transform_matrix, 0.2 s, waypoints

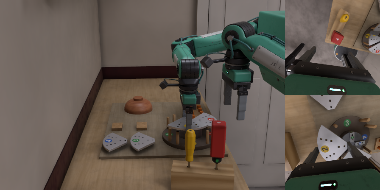R 512 144 121, 1 -6 -100, -7 -100 6, 96. L 429 418 276, 0 0 -100, 0 -100 0, 110. Base. Camera 743 1322 635, -5 -95 -32, -100 6 -2
right matrix: 0.998 -0.065 0.008 0.512 -0.065 -0.996 -0.056 0.144 0.012 0.055 -0.998 0.121; gripper: 0.096
left matrix: 1.000 0.000 -0.002 0.429 0.000 -1.000 -0.002 0.418 -0.002 0.002 -1.000 0.276; gripper: 0.110
base: 0.000 0.000 0.000

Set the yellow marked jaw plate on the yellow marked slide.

right matrix: 0.998 -0.069 0.007 0.511 -0.068 -0.996 -0.053 0.145 0.011 0.053 -0.999 0.115; gripper: 0.085
left matrix: 1.000 0.000 -0.001 0.430 0.000 -1.000 -0.001 0.418 -0.001 0.001 -1.000 0.277
